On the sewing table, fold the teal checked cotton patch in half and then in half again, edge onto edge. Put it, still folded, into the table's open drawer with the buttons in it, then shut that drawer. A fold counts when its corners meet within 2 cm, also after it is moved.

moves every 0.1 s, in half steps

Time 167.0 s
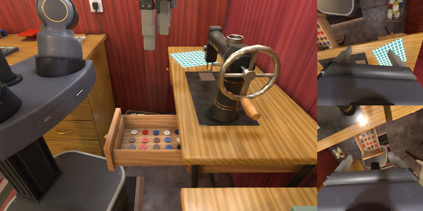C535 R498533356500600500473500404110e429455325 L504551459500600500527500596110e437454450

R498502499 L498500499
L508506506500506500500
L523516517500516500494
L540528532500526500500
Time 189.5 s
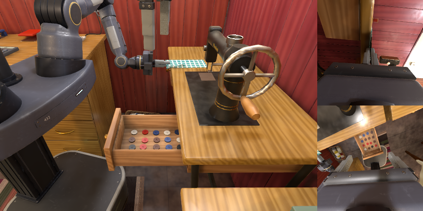C535 R498533356500600500473500404110e429455325 L512593468600506501506400500002e430526502

L506472499501500539500
L510464498500500553500e520336461
L512462497499500560500e525320433
L514464497499500560500e528328409
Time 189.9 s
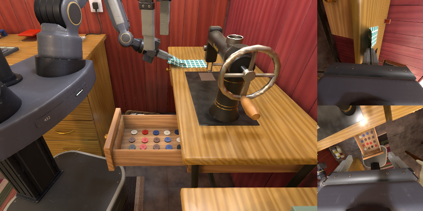C535 R498533356500600500473500404110e429455325 L515586468590544500544410500002e435495494

L518466500500500562500e523348396
L523470501500500562500
L525472500500498562500
L524476498499500558500
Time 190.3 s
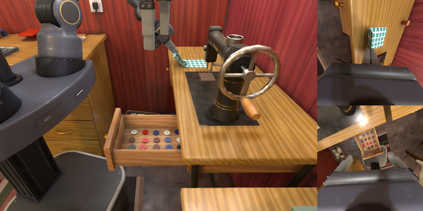C535 R498533356500600500473500404110e429455325 L520579468562579501579438500002e441469472

L526478496498500554500
L530482497499500556500
L533486499501500557500e565514471
L531490499501500557500
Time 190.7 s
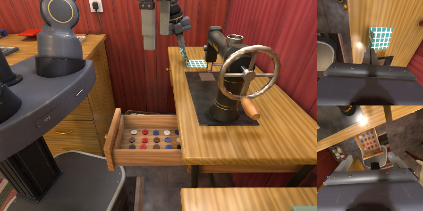C535 R498533356500600500473500404110e429455325 L528575468524597500597476501002e453466461

L527494500502500551500
L516498498502500534500
L506500499
L498500499
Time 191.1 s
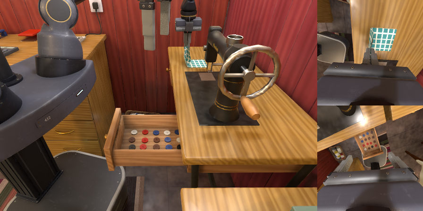C535 R498533356500600500473500404110e429455325 L531574468504600501600496501002e464473459

hold
hold
hold
L510502500499500515500
L520502499499500529500
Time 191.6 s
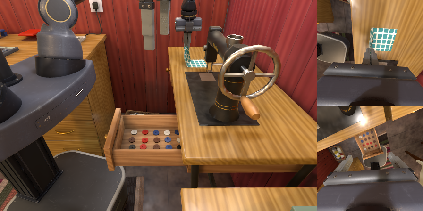C535 R498533356500600500473500404110e429455325 L532574468500600500600500501002e466475459

L527504500500500535500
L527502500499500533500
L529506501500500529500
L531510501501500520500
